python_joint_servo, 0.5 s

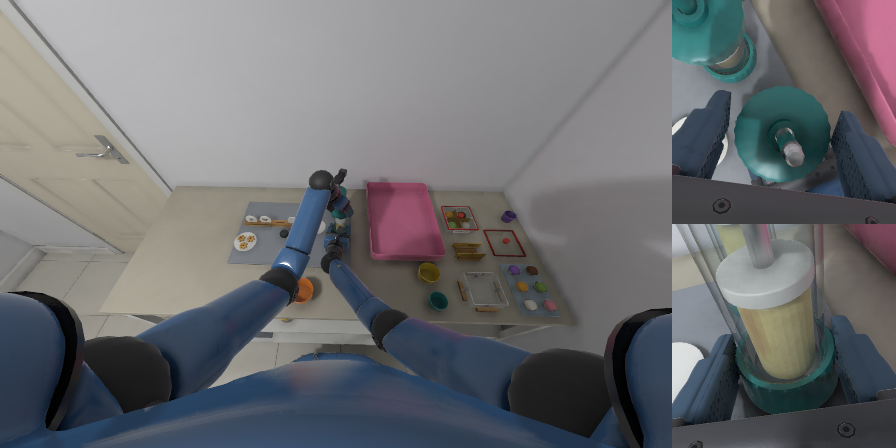R joints -33 20 51 -82 -39 -84, 656 -1 33, 93 -13 -35, -14 -99 1, 68. L joints -17 32 77 10 -86 159, 661 -6 160, 32 -28 -91, -64 -77 2, 76. Torso joints 718. Base. Camera 102 2 834, 58 1 -81, 3 -100 0
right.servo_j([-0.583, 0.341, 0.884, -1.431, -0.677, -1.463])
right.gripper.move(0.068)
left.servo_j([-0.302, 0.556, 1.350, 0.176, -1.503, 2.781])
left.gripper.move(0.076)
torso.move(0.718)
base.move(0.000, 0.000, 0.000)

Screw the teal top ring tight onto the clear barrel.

right.servo_j([-0.583, 0.342, 0.884, -1.428, -0.676, -1.461])
right.gripper.move(0.058)
left.servo_j([-0.360, 0.850, 0.875, 0.004, -1.719, 2.930])
left.gripper.move(0.036)
